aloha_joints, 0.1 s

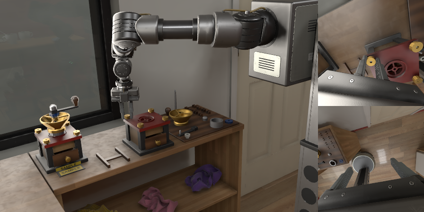R joints 130 40 -115 119 -77 27 166, 454 -282 368, 0 0 -100, 0 -100 0, 110. L joints 100 59 -124 90 -64 5 -93, 488 508 126, 0 0 -100, -55 -84 0, 24. Torso joints 807. Base. Camera -781 1090 674, 81 -47 -35, -52 -85 -5
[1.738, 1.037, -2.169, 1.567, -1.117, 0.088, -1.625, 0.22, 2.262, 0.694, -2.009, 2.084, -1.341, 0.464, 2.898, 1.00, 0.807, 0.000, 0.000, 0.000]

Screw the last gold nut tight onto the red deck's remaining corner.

[1.741, 1.035, -2.177, 1.564, -1.112, 0.092, -1.712, 0.00, 2.262, 0.693, -2.009, 2.083, -1.342, 0.465, 2.898, 1.00, 0.807, 0.000, 0.000, 0.000]
